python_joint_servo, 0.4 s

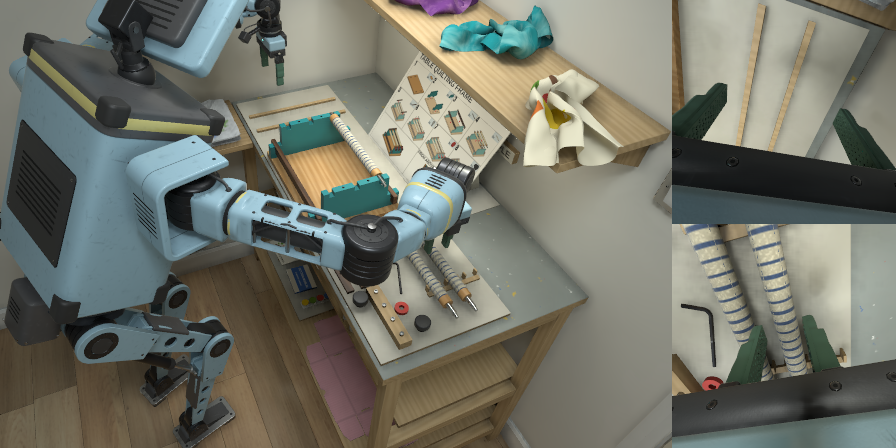R joints 114 68 -91 81 -91 84 -58, 526 -511 65, 0 0 -100, 94 -34 0, 38. L joints 128 30 -94 71 -83 92 -157, 624 216 171, 0 0 -100, 29 96 0, 110. Torso joints 371. Base. Camera -256 -940 992, 50 49 -71, 72 -69 3
right.servo_j([1.993, 1.187, -1.589, 1.408, -1.588, 1.462, -1.004])
right.gripper.move(0.038)
left.servo_j([2.230, 0.523, -1.641, 1.231, -1.455, 1.612, -2.735])
left.gripper.move(0.110)
torso.move(0.371)
base.move(0.000, 0.000, 0.000)

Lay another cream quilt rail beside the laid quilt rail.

right.servo_j([1.980, 1.196, -1.590, 1.395, -1.591, 1.446, -1.027])
